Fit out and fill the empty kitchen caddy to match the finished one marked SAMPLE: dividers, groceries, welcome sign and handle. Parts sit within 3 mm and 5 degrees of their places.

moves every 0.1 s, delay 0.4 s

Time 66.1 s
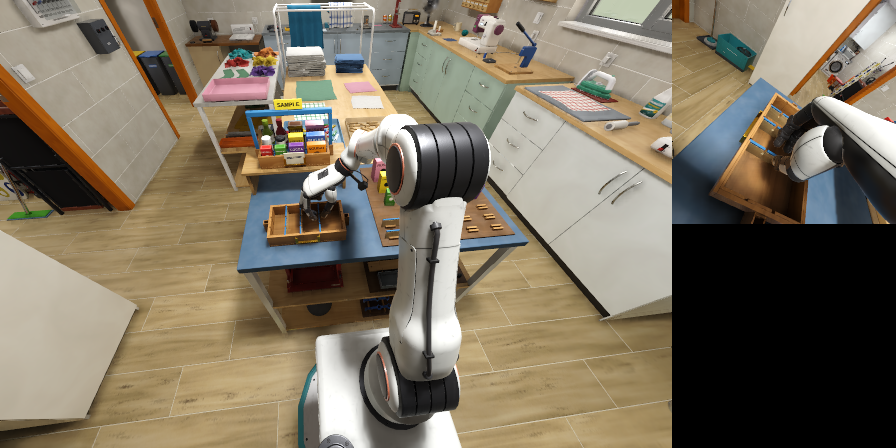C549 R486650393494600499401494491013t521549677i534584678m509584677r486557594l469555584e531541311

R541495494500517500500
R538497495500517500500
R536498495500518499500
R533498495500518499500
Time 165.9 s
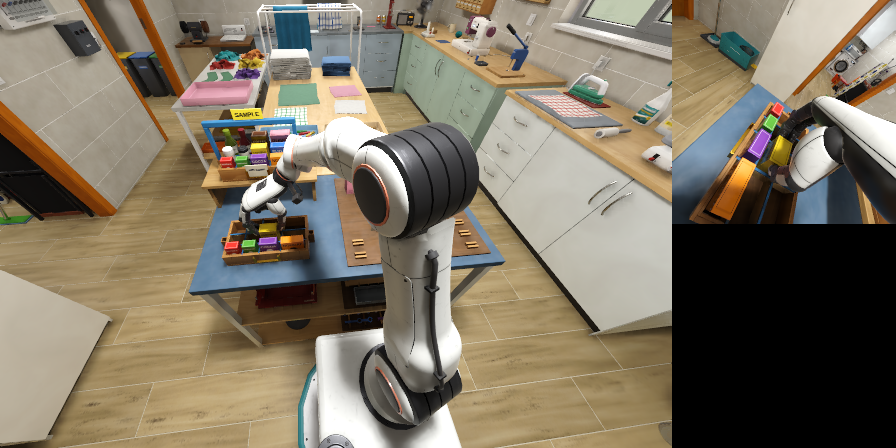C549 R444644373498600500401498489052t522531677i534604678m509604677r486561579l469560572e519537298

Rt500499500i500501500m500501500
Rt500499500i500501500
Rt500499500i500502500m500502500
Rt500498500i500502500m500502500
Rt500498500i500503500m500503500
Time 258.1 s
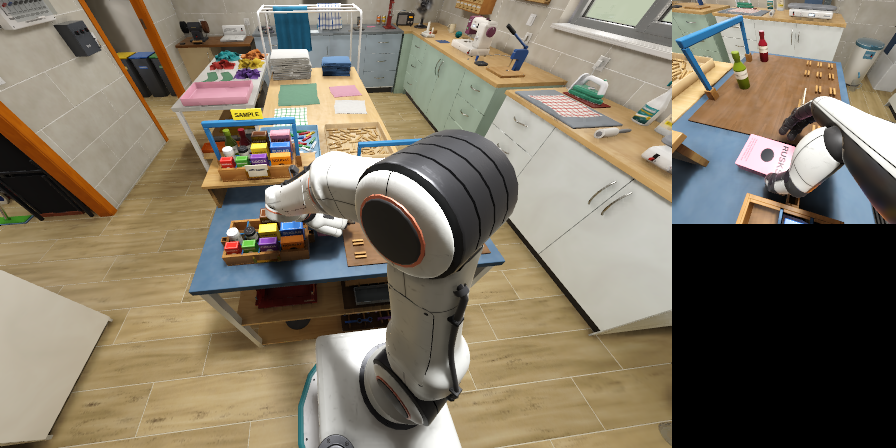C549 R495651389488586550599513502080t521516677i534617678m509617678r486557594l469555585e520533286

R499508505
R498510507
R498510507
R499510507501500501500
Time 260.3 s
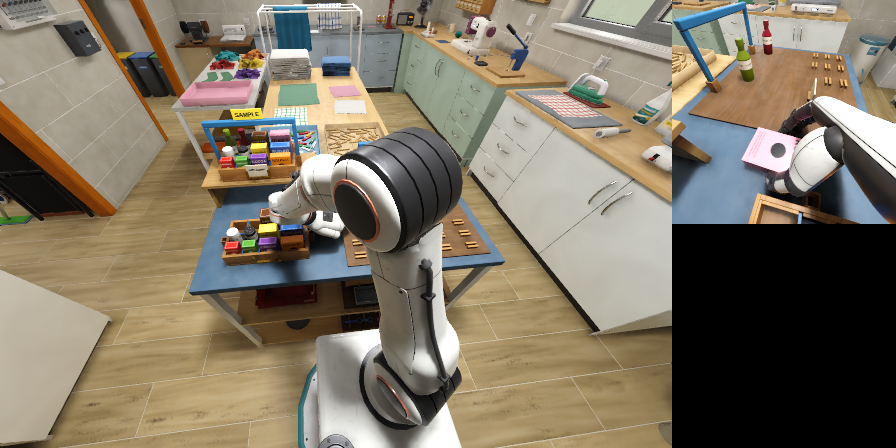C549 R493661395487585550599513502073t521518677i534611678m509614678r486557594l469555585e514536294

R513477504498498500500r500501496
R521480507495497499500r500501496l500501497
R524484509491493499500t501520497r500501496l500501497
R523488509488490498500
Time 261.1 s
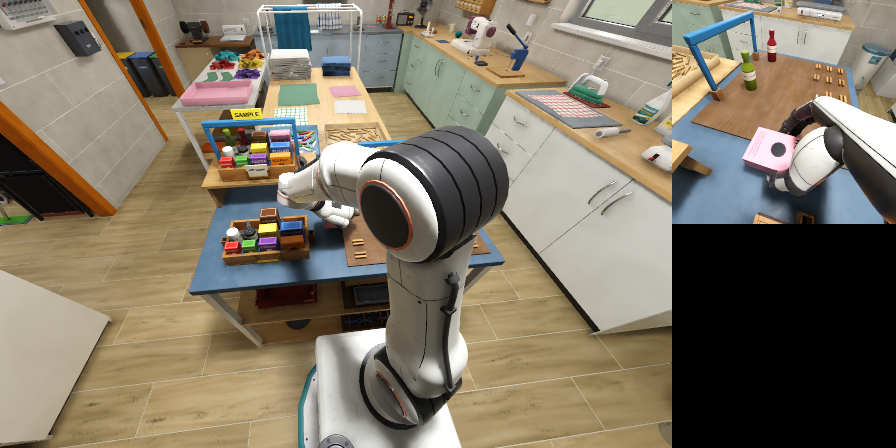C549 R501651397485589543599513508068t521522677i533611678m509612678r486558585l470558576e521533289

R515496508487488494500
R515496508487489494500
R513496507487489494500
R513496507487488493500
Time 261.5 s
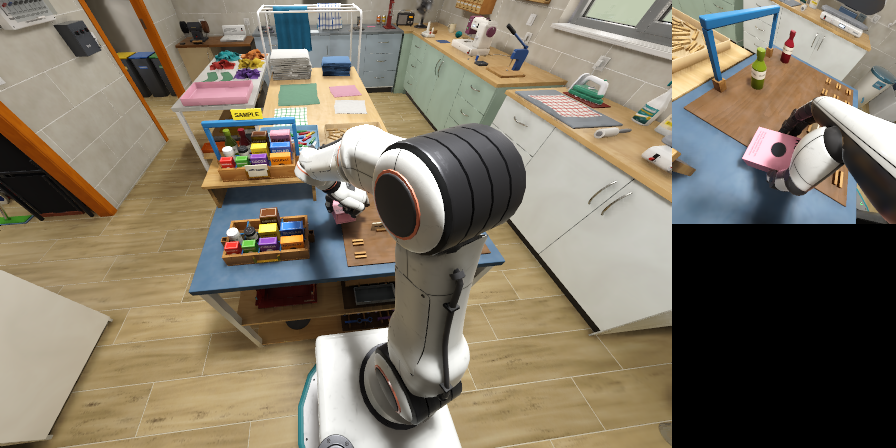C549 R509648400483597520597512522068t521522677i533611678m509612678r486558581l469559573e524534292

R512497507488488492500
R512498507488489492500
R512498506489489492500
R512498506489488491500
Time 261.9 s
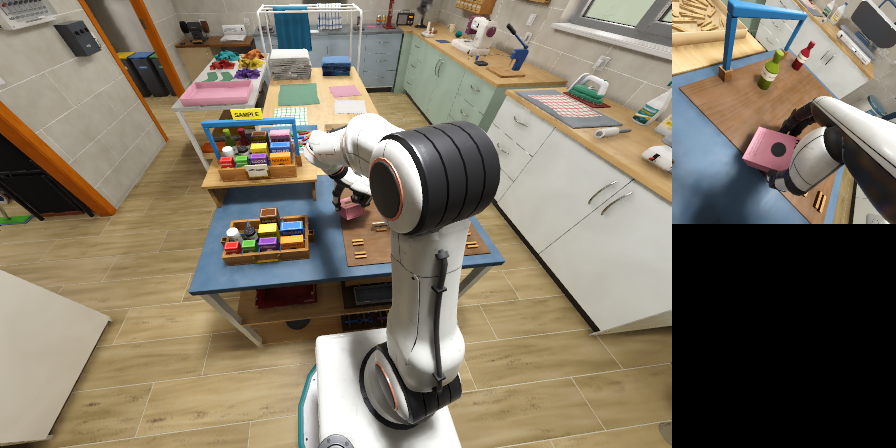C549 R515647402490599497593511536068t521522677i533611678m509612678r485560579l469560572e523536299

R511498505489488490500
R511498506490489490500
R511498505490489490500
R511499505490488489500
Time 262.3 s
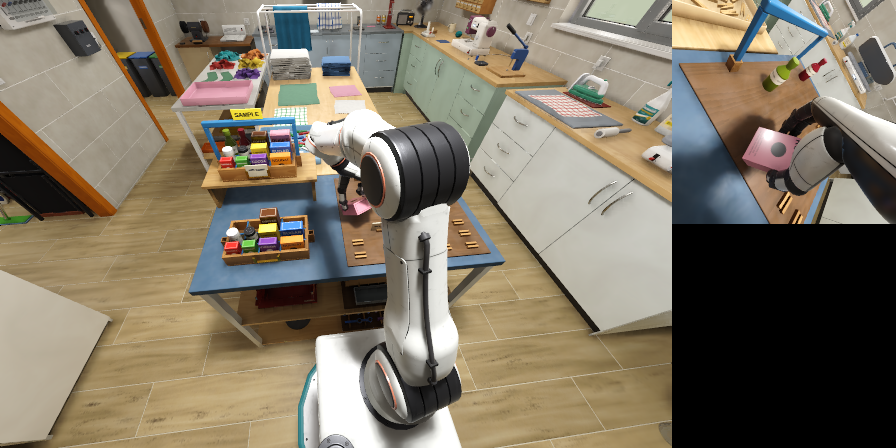C549 R521646404504597477586509550068t522522677i533611678m509612678r485560579l469560572e522540307

R511500505491488489500
R511499505491489488500
R512499504492488488500
R513500504492488487500
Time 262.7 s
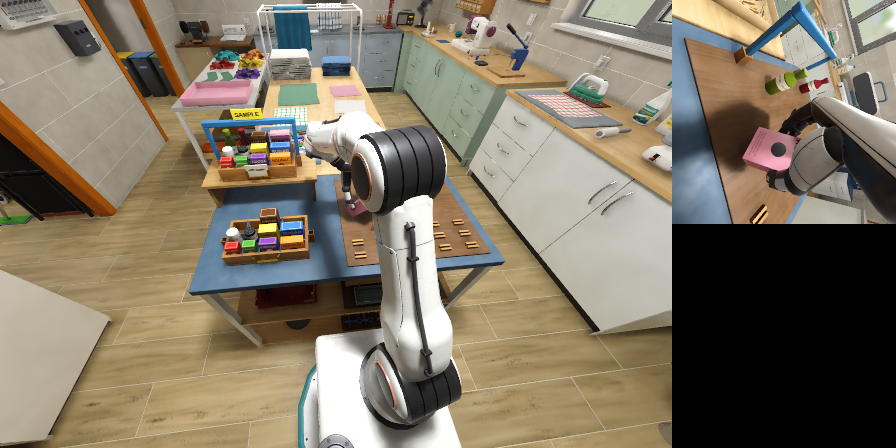C549 R527645406522590463577506563068t522522677i533611678m509612678r485560579l469560572e519545314

R514500504493488487500
R514500505493489487500
R516500504494489487500
R518500505495489487500
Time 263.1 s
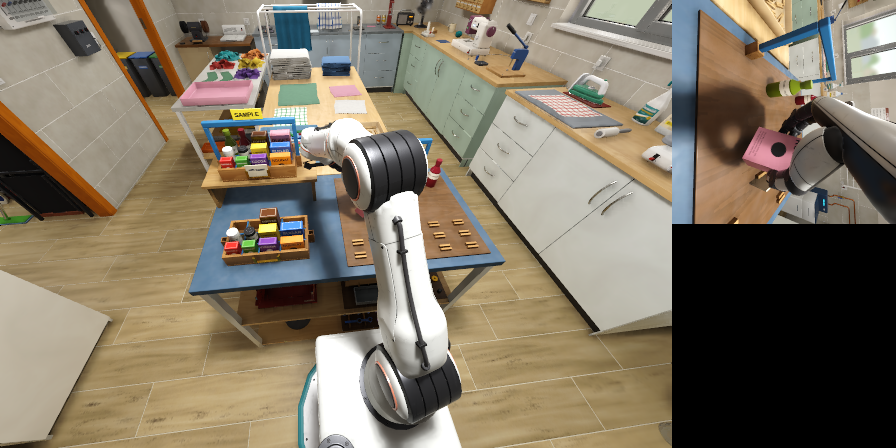C549 R533645408544579457566504575068t522522677i533611678m509612678r485560579l469560572e517548318

R520500505495489488500
R520501505496491490500
R519504504498495494500
R516506504t500520497i500490499r500501500
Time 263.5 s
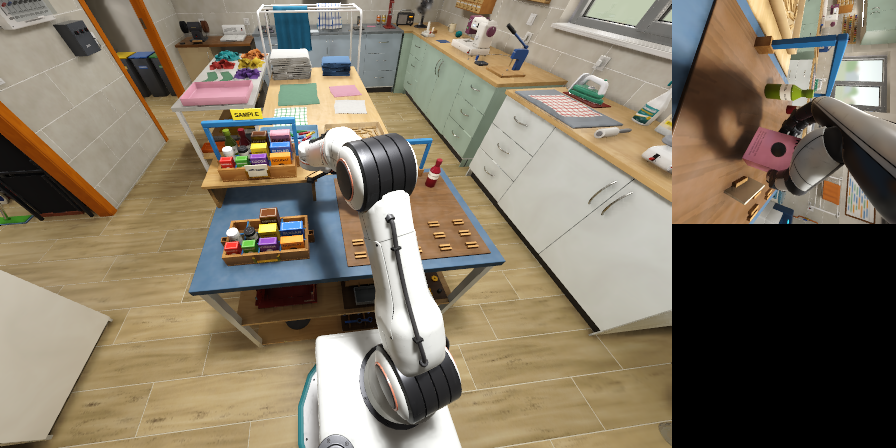C549 R541644410565563458553501585068t522522677i533611678m509612678r485560579l469560572e515551321

R510504502
R503501500501500500500
R500499499
hold
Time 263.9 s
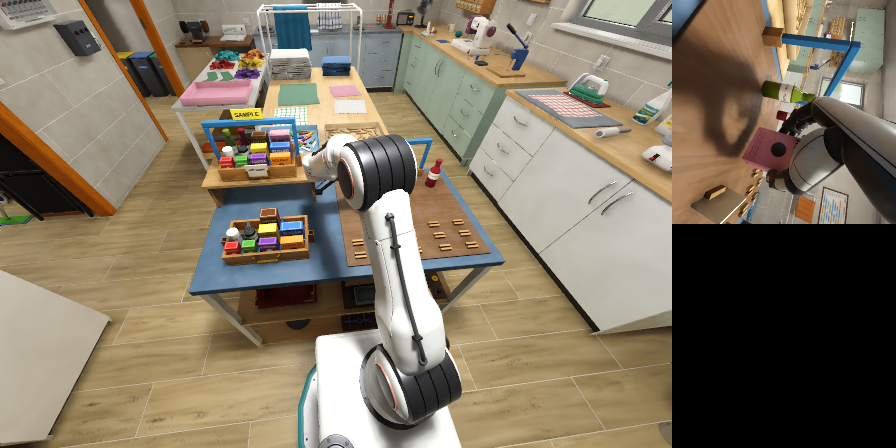C549 R550644413578550464542500591068t522522677i533611678m509612678r485560579l469560572e516552322

R501500499
R501504499500499501500
R501508499
R500509499500500501500
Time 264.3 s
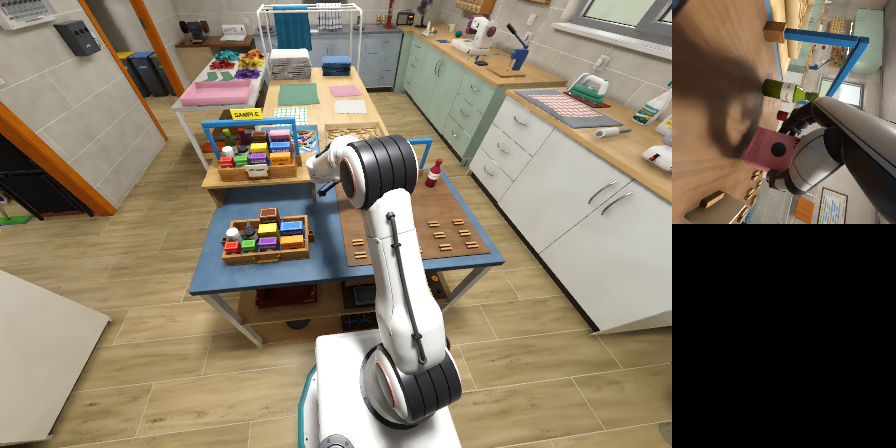C549 R552646414579550464542500591068t521522677i534611678m509612678r486561580l469560572e516552323

R500509499499500502500
R501507499
R501504499
hold
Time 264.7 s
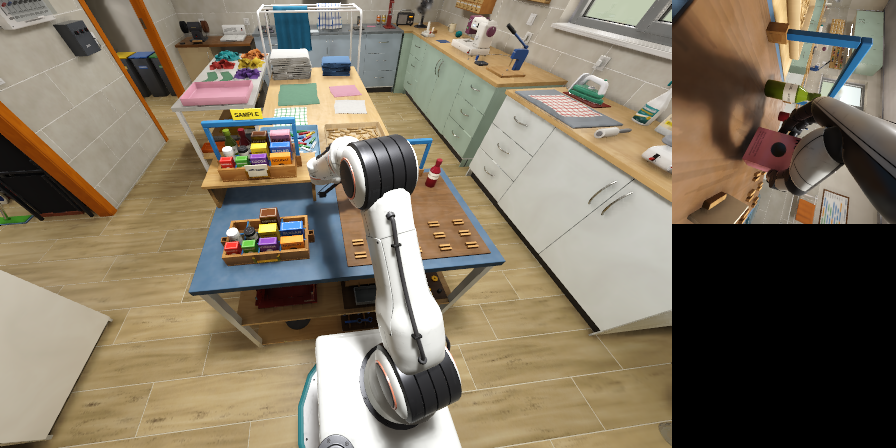C549 R552648414579551465541500591068t521522677i534611678m509612678r486561580l469560572e516553323

hold
hold
Rt500510499i500495499m500495499
Rt501500500i500500501m500499500
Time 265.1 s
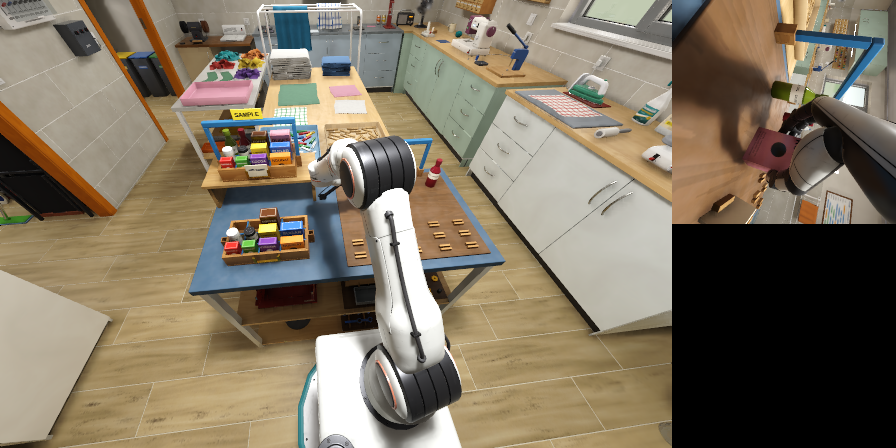C549 R552651414578552464541502591068t521522677i534611678m509612678r486561580l469560572e516554324

Rt500499500i500501500m500501500
Rt500499500i500502500m500502500
Rt499499500i500502500m500502500
Rt500498500i500503500m500503500
Rt500492500i500507500m500507500r500500504l501498504
Rt500493500m500506500r500499506l500498504
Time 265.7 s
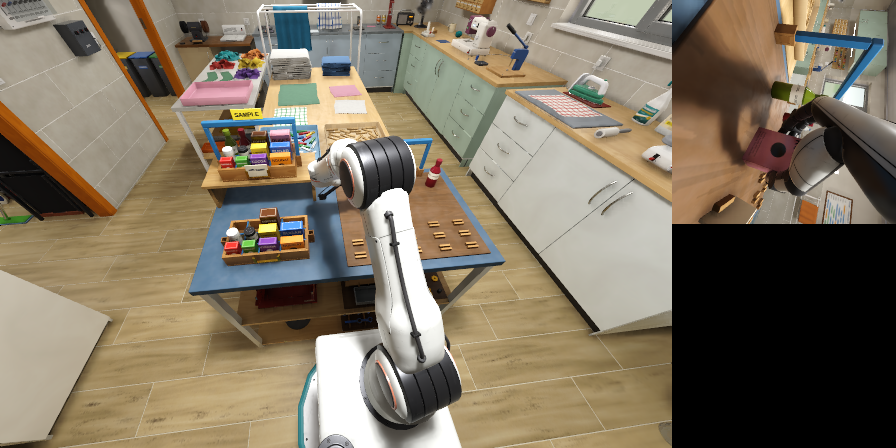C549 R552651414578552464541501591073t522519677i534612678m509614678r486561580l469560572e516554324

Rt500496500m500503500r500495507l501497508
Rr500497508l500499505
Rr500501505l500500505
Rr500501505l500500502
R497495501r500500503l501500502
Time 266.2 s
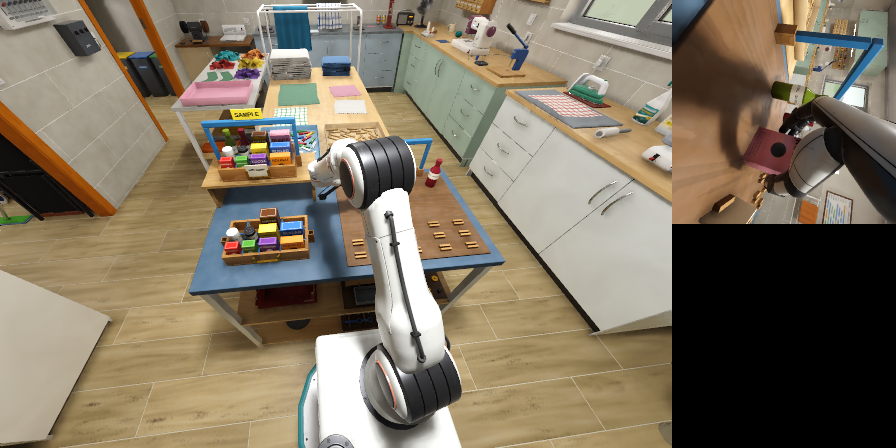C549 R552651414578552464541501591086t521512677i534619678m509621678r486560584l469558576e516554324

R490488504r500499502l501500502
R484481506r500499502l501500502
R481477507l500499502
R486474506r500500501
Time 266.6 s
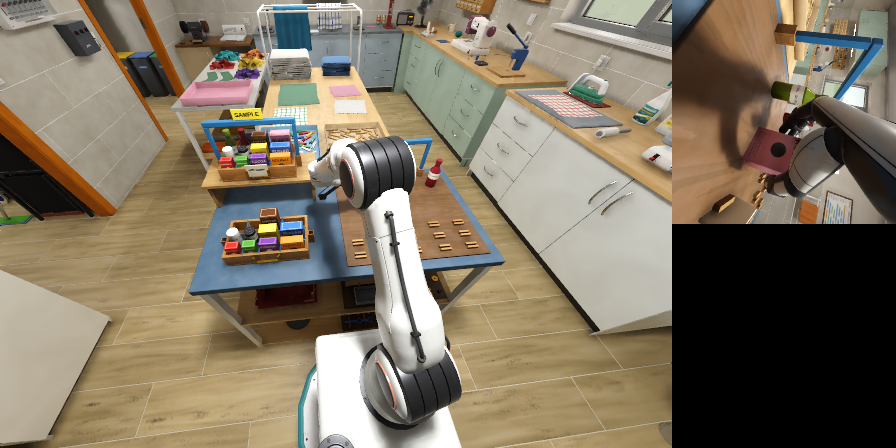C549 R552651414578552464541502591086t521512677i534620678m509620678r486558591l469557581e516554324

R495471502l501499501
R502474498501499501500
R504484497501495503500
R504491497502491504500
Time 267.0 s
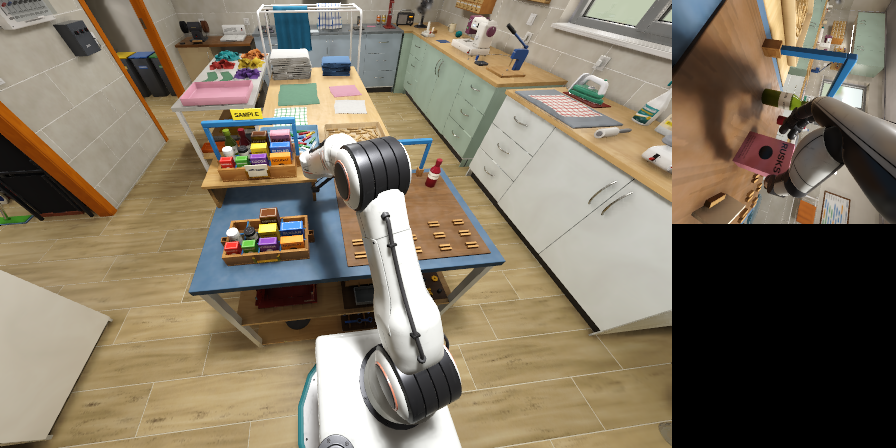C549 R545643417578552465541501591086t521512677i534620678m509620678r486557594l469556584e514554324

R503493496503489506500
R503493495502487508500
R504493495502485510500
R505493495502484511500
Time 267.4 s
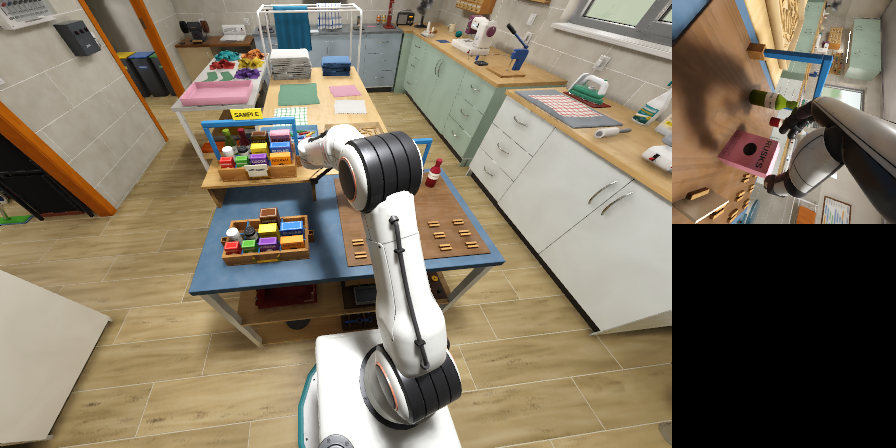C549 R545634417578554469536502593086t521512677i534620678m509620678r486557594l470556584e516549319

R505494495502484511500
R504494495501484511500
R505495495500485511500
R506495496500485511500
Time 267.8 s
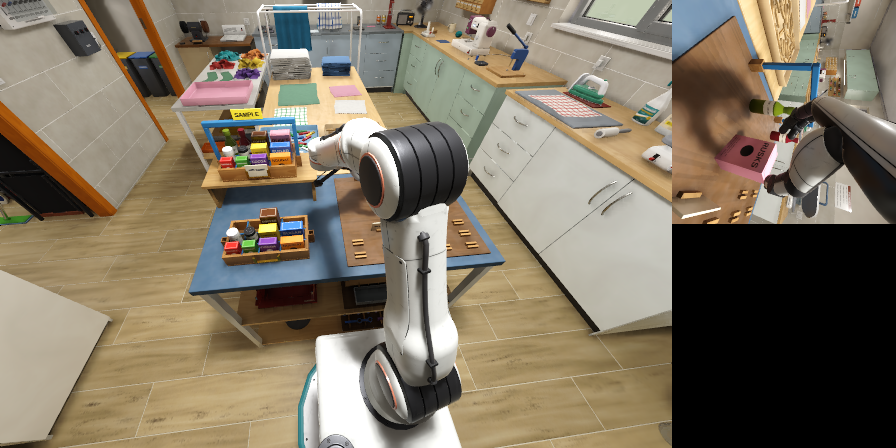C549 R546632417576564487516501599086t521512677i534620678m509620678r486557594l470556584e522540306

R506495496499484511500
R505495496498485510500
R505496497498487509500
R505497497499489508500
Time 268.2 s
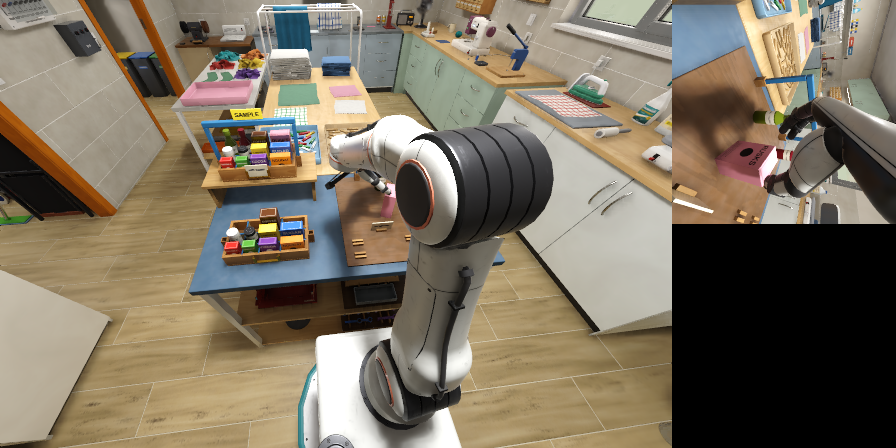C549 R547631416567574505492501600086t521512677i534620678m509620678r486557594l470556584e529533292

R505497498499491507500
R504497498498492506500
R504498499498493505500
R504498499498493505500
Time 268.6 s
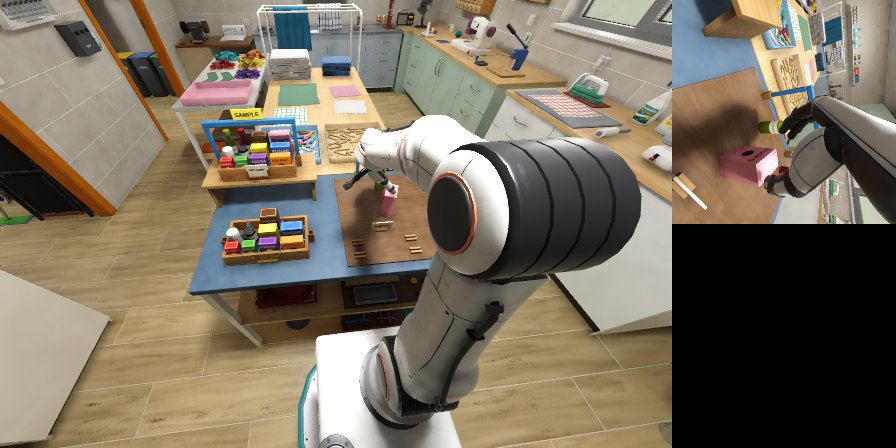C549 R547630415554583516470501595086t521512677i534620678m509620678r486557594l470556584e533531282

R504499498498493505500
R504498499498492505500
R504498499498492505500
R503498499497492505500
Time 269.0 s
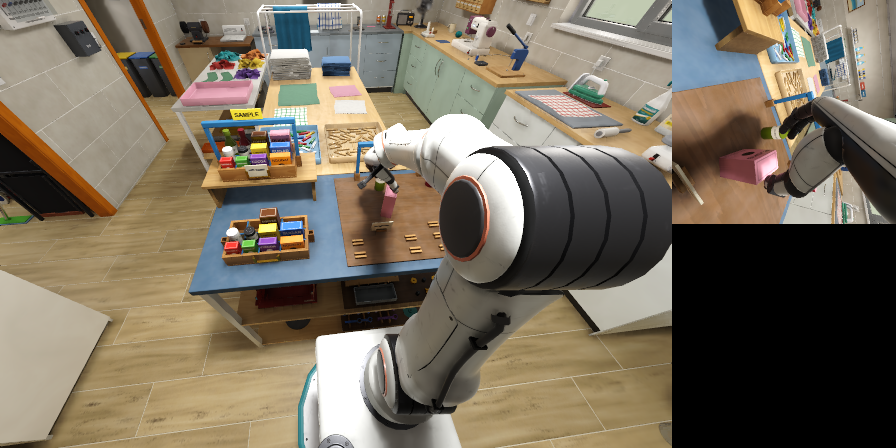C549 R548629415546587520458500591086t521512677i534620678m509620678r486557594l470556584e535530279

R504499498496489506500
R505498499495486508500
R506497499494485509500
R506497499494485508500
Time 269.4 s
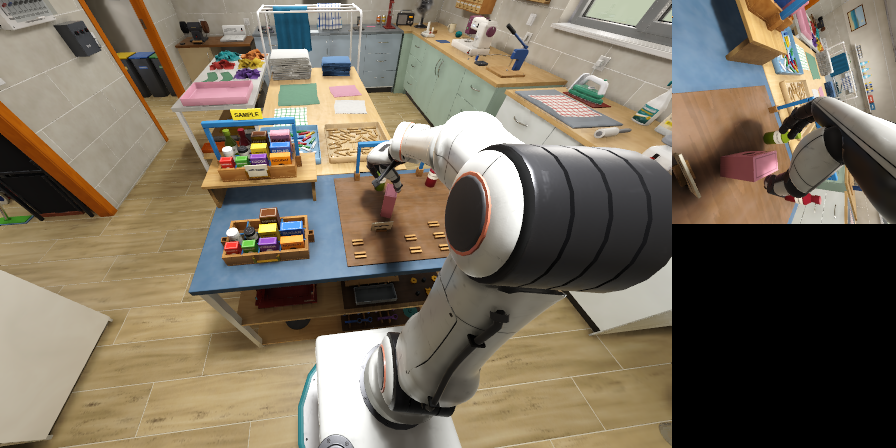C549 R550629415537590523448500585086t521512677i534620678m509620678r486557594l470556584e536530279

R506498499493484508500
R506499499492484507500
R507500499491485507500
R507500499491485506500
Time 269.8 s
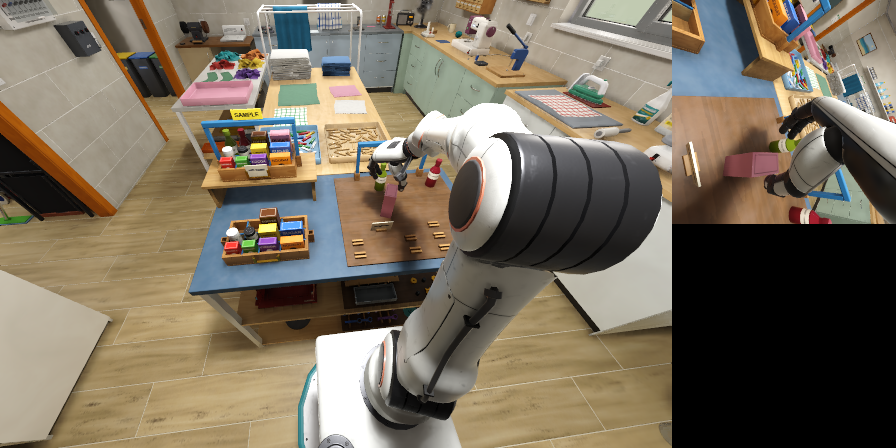C549 R551628414523595522431499573086t521512677i534620678m509620678r486557594l470556584e539531284

R507500499491485505500
R507500499490485505500
R507501498491486504500
R506502498492489503500
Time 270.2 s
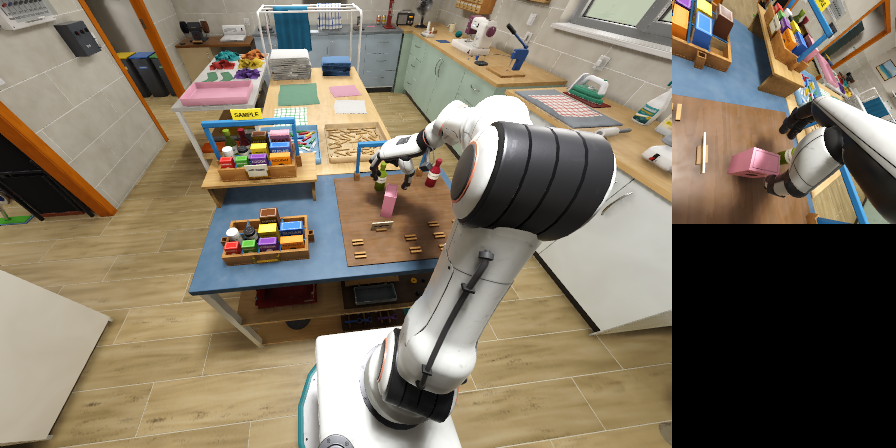C549 R552628414509598516416498555086t521512677i534620678m509620678r486557594l470556584e544534295

R505503498493492502500
R505506497495495501500
R504506497
hold
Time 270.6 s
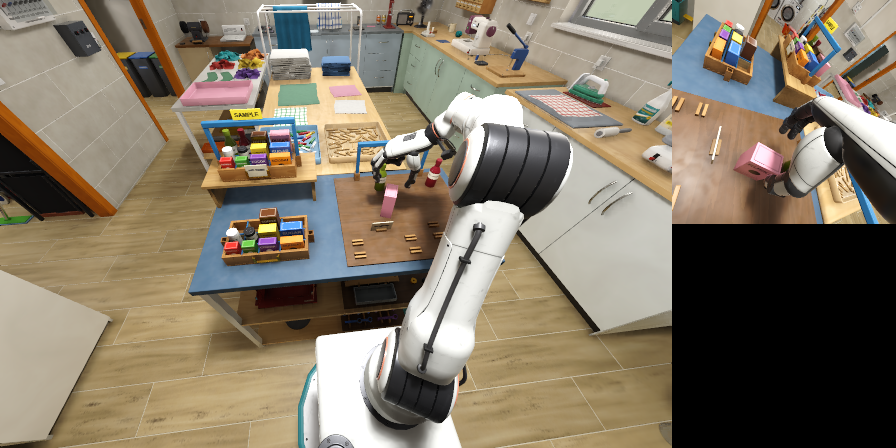C549 R554628413500600506406497535086t521512677i534620678m509620678r486557594l470556584e550541307

R500499499
hold
hold
hold
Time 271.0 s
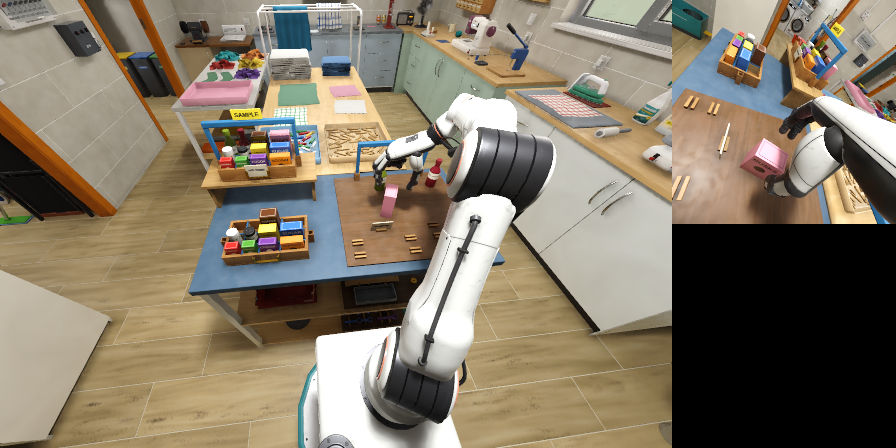C549 R556630412498600501404497529086t521512677i534620678m509620678r486557594l470556584e553545313

hold
R499499498
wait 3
R499500499t500504500i500496500m500496500
R499501499t500509500i500491500m500491500
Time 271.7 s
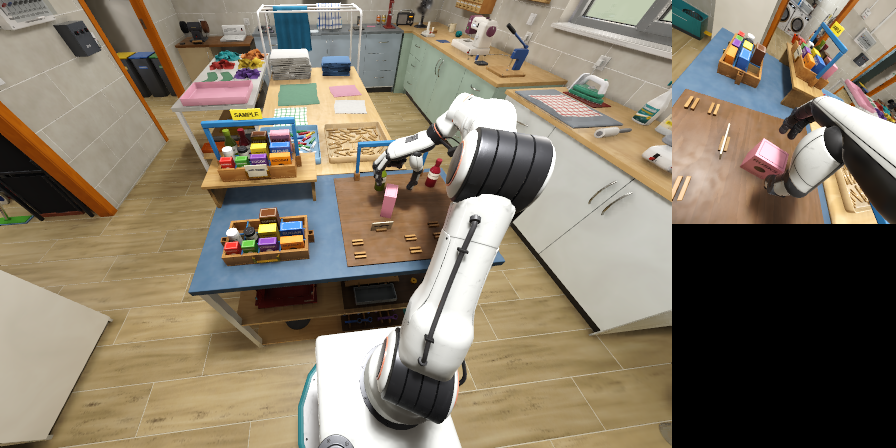C549 R556630412498600501404498529086t521512677i534620678m509620678r486557594l470556584e553545313

R499502499t500512500i500488500m500488500
R499502499t500511500i500488500m500488500
R498501499t500510500i500495500m500495500
Rt500502500i500495500m500495500
R499500499t500502500
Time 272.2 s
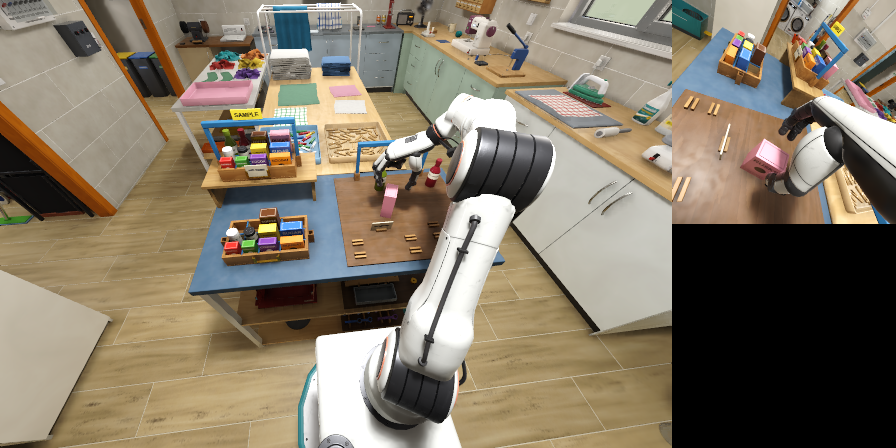C549 R556631412498600501404498529075t521518677i534614678m509614678r486557594l470556584e553545313

Ri500498500m500499500
R500500499t500508499i500496499m500497499r500500497l500500498
R500501499t500501500i500499500m500499500r500500499l500499500
R500507499t500507499i500496499m500496499r500500498l500500499
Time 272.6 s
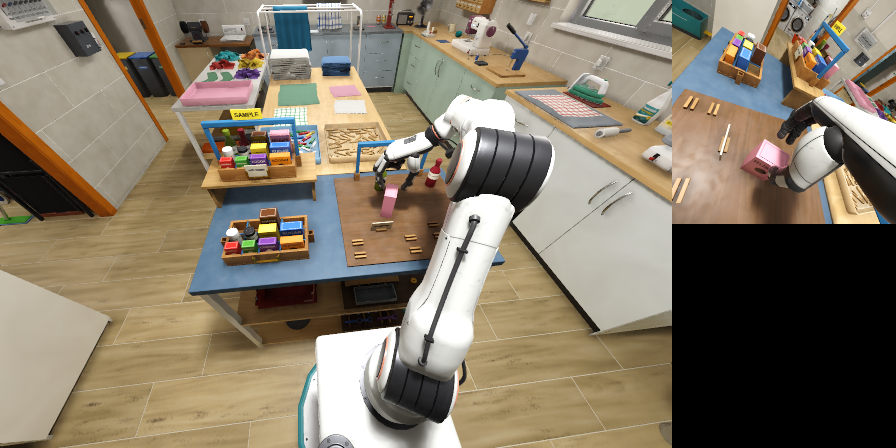C549 R555631412498600501404498529056t522528677i534605678m509605678r486557594l470556584e553545314

R500514499t500498500i500501500m500501500r500500501l500500501
R500517499r500500501
R500515499500500499500m500502501
R500508499
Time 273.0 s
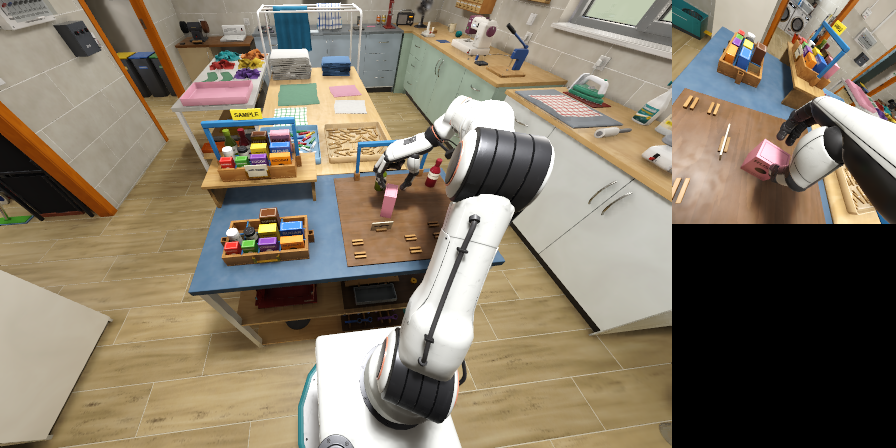C549 R555632412498600501404498529049t522531676i534602678m509602677r486557593l470555584e553545314

hold
hold
hold
hold
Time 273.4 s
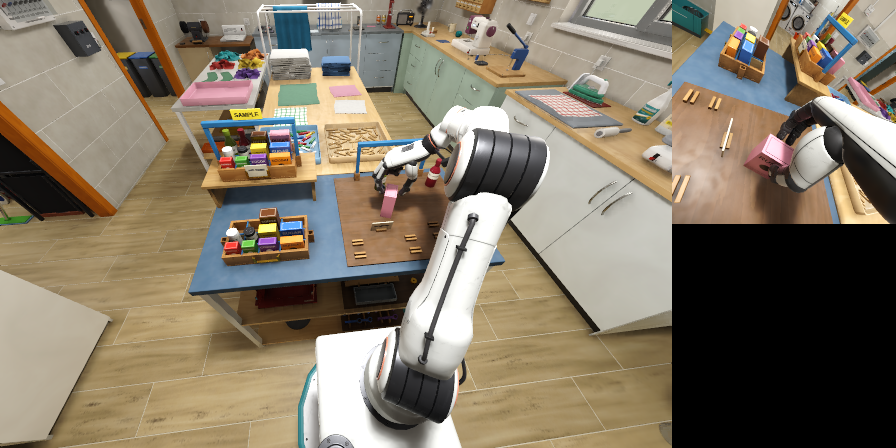C549 R555639412498600500404498529051t521530676i534602678m509603678r486557593l470556584e554547315

Rt500505500i500496500m500495500
hold
Rm500495500
Rt500503500i500496500m500495500
Rt500503500m500495500
Rt500498500i500500501m500500499
Rt500507499i499499500m500497499r500500499l501500499
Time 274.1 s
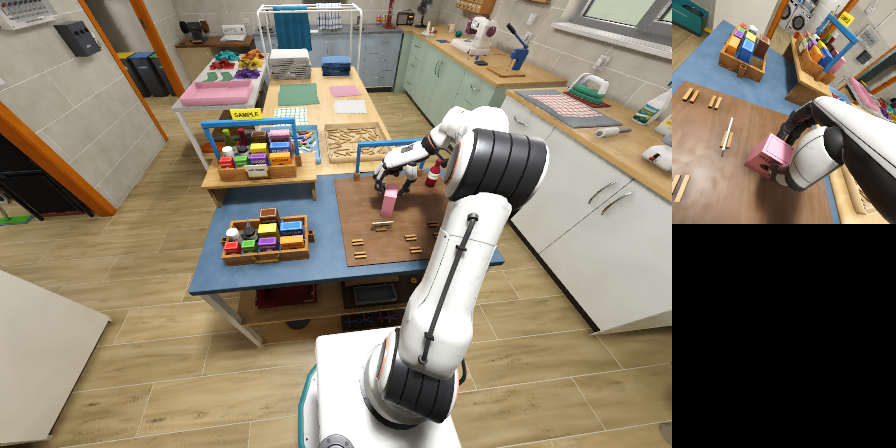C549 R555639413499600500404499529044t522534676i534599678m509600678r486557593l470556584e554547315

Rt501515497i499495499m500494498r500500496l501501496
Rt501521495i499491497m500491497
Rt501518496m500491497r500500496l501501496
R496496497t501519496i499490498m500489497r500500496l501501497
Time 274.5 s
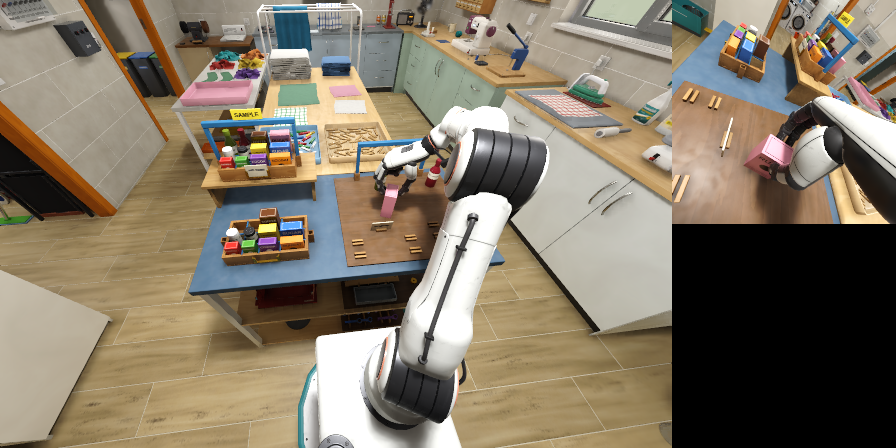C549 R555639413499600501404499529042t522533677i534598678m509597678r486557593l470556584e554547315

R489491495r500500496l501501497
R478487493500502500500r500501496l500501497
R467487490500506500500r500501496l500500497
R460488487500510500500r499501496l500501497
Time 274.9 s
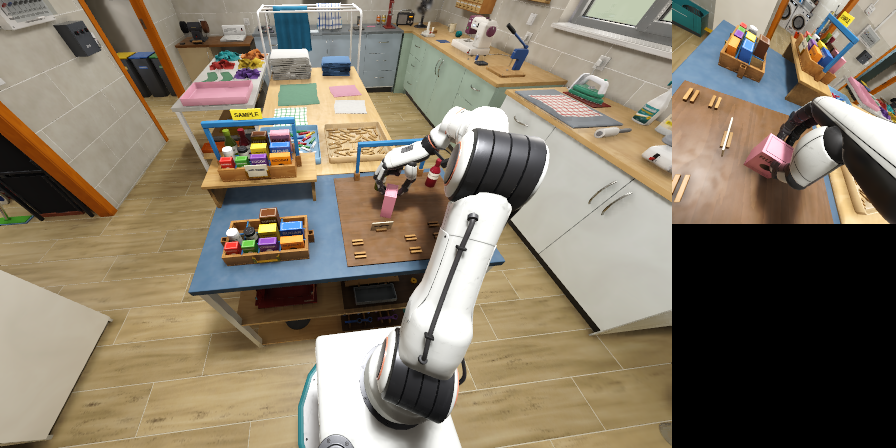C549 R555639412499600500404499529038t522537676i534597678m509596678r486557589l470557580e553547315

R455487485500514500500
R455487485500517500500r499501497l500501497
R457489486501518500500
R461490487501518501500
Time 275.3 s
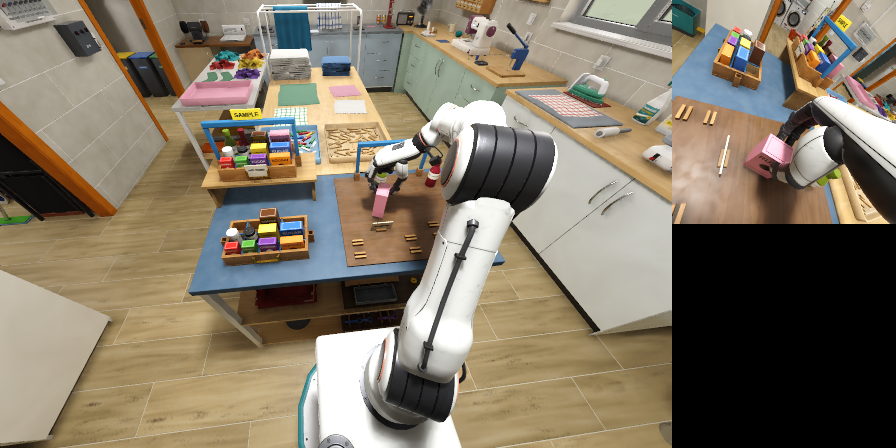C549 R544635409499600500406499535038t522537677i533596678m509596678r487558584l470558576e549542310

R463490488501517501500r500502499l500501499
R465491488501517500500
R464491488501518500500
R464491488501518500500
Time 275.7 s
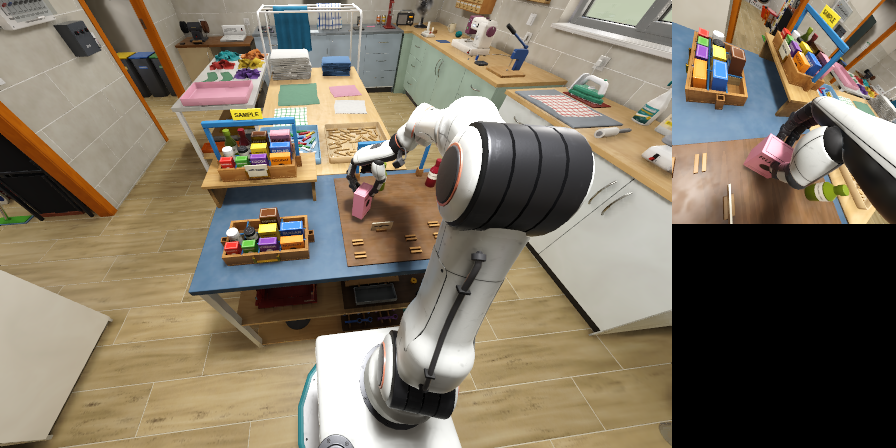C549 R525630404499600500418499558038t522537677i533596678m509596678r486558580l469559573e540534295

R466491489501517500500
R467492489501516500500
R469492490500515500500
R471492491500514500500
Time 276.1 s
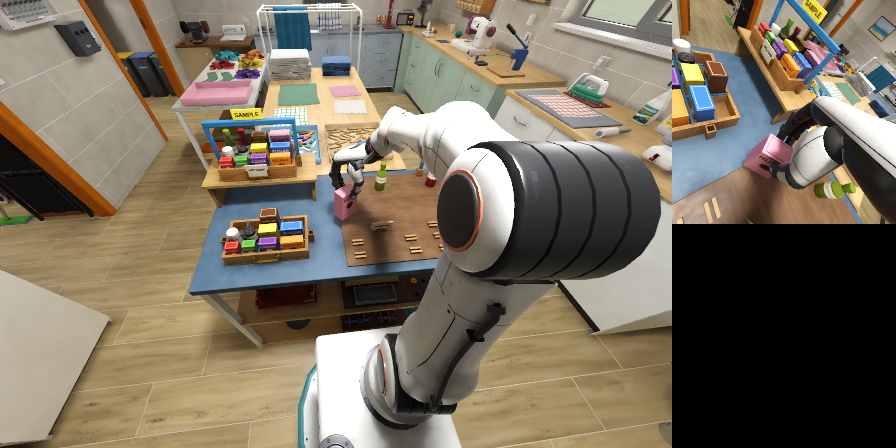C549 R509627400499600500437499577038t522537677i533596678m509596678r486560580l469560572e535530281

R470493490501514500500
R469494490501513500500
R468493490500513501500
R466494490500513501500
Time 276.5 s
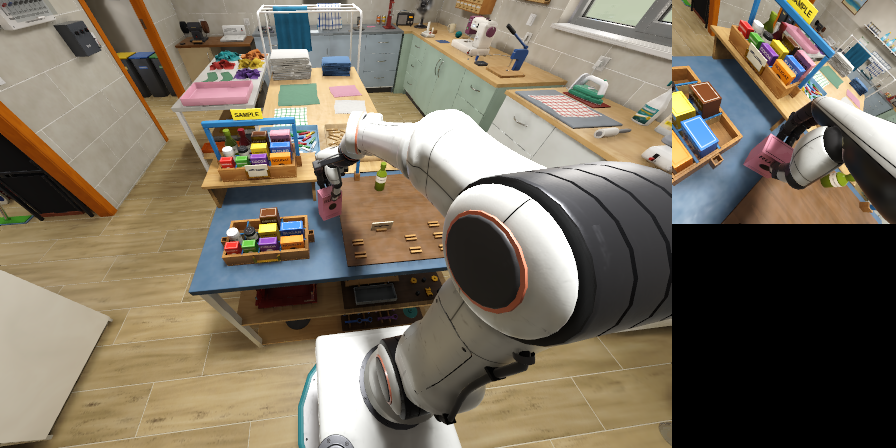C549 R495624396499600501457499590038t522537677i533596678m509596678r486560580l469560572e534529272

R463494489500513500500
R462497488500510500500
R465500489501507500500
R474507491500504500500
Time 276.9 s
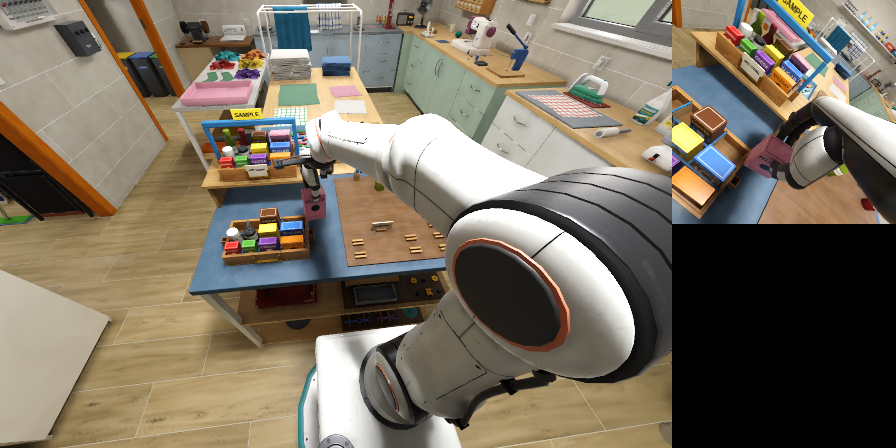C549 R481621392499600501476499597038t522537677i533596678m509596678r486560580l469560572e534529269

R484511494
R494509498
hold
hold
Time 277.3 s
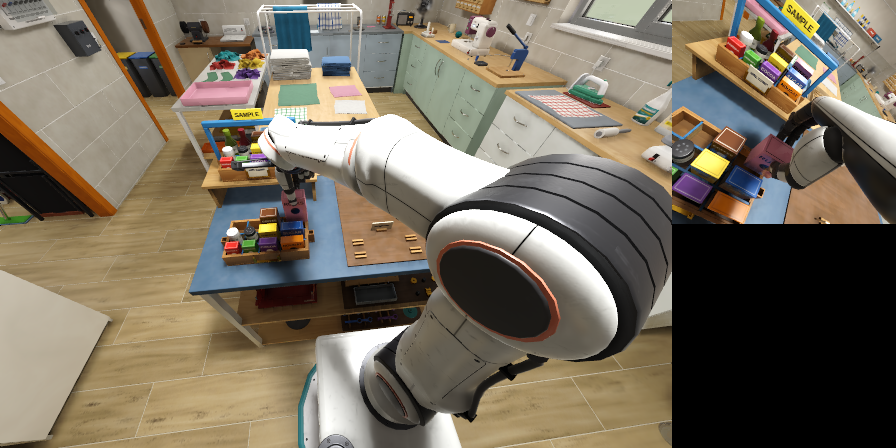C549 R465621388500600502490498599038t522537677i533596678m509596678r486560580l469560572e531529272

hold
hold
hold
hold
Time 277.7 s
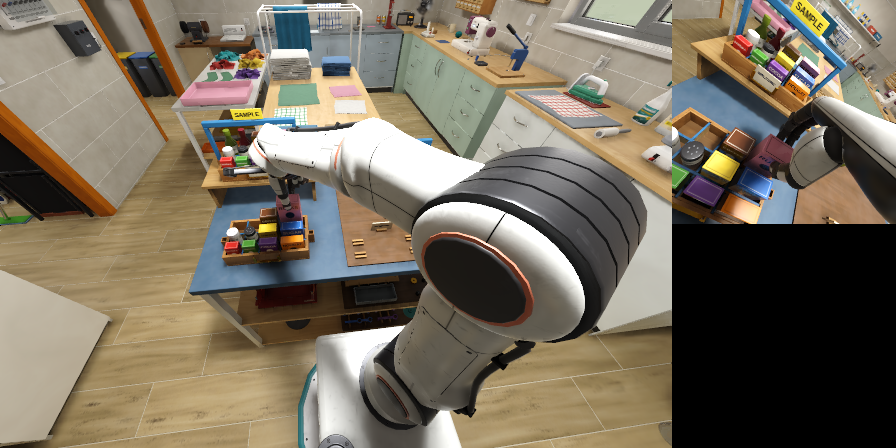C549 R462624387500600502490498600038t522537677i533596678m509596678r486560580l469560572e529530274

R502499500
hold
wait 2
R502504500
R503510502500501500500
